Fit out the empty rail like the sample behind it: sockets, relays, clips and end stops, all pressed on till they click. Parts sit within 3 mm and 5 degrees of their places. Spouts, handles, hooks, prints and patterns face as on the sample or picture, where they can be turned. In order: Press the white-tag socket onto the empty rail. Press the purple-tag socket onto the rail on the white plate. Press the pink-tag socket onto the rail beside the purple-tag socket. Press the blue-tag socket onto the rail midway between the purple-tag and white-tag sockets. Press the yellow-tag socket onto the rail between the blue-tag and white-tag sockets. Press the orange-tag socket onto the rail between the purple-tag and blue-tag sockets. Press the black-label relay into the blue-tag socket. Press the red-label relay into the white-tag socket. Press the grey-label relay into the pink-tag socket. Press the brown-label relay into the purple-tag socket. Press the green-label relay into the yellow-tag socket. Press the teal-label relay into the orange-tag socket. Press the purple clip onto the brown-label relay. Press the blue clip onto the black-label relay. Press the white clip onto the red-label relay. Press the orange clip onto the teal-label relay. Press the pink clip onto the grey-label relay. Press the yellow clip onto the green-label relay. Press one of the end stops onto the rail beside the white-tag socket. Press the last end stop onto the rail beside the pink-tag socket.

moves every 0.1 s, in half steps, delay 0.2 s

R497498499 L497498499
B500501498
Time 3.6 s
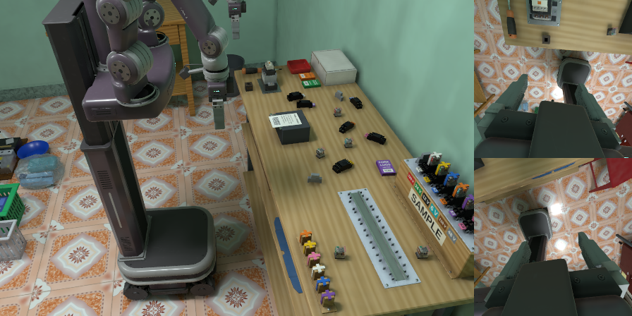C540 R486668493500600500505500400094e444556507 L498673651500600500503500400094e455565628

B500502493
B501504486
B502506478
B502508471
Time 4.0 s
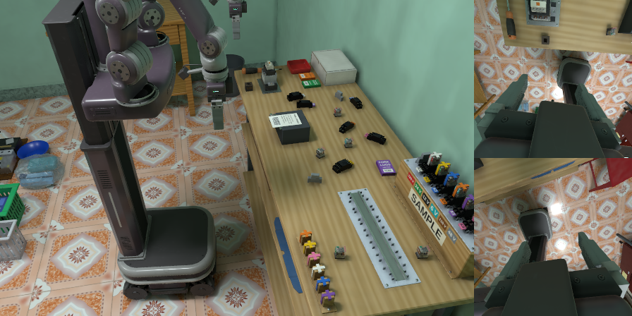C540 R485667492500600500503500400094e443556507 L499673650500600500502500400094e456565628

B502510464
B503512457
B504514451
B504515446
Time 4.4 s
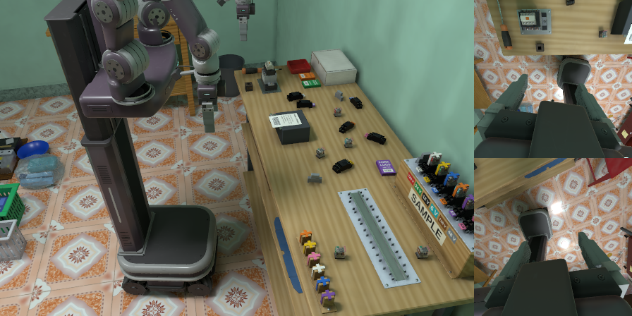C540 R479667489500600500494500400094e440556507 L508673644500600500492500400094e462565626

B504517440
B505518435
B506519430
B506520426
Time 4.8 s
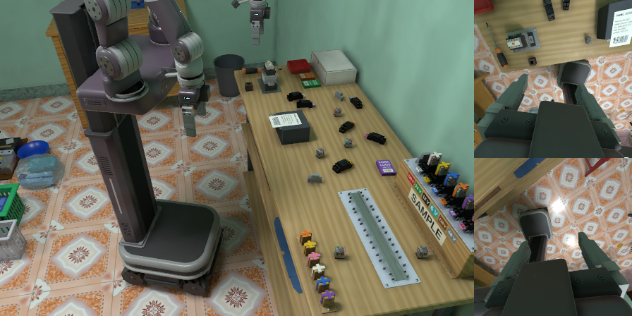C540 R468667485500600500477500403094e432556509 L523673633500600500476500403094e474565623

R500500500 B506522423
B506522421
B507523418
B507523416
